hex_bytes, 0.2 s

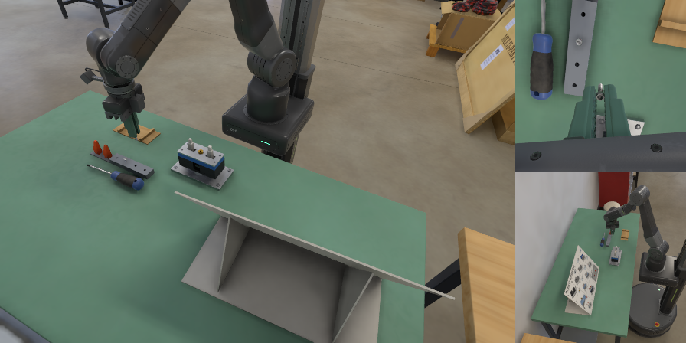R -310 491 613, -1 100 0, 17 1 99, 8. Base. Camera 612, 5 71 70, 100 -7 0

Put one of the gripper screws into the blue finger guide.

5908927977FA8047E9FFA800800800
